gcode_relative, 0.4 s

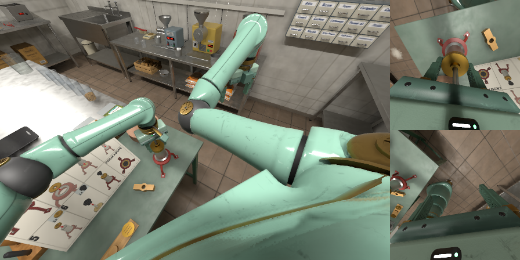R 431 -374 349, 0 0 -100, 0 -100 0, 110. L 445 -15 187, -2 0 -100, -18 98 0, 58. Base. Camera 101 -34 682, 55 -27 -79, -44 -90 0

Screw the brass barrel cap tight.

T2 G91 G1 X0.0 Y0.0 Z-1.5 A-0.4 B-0.7 C-47.9 S52.0
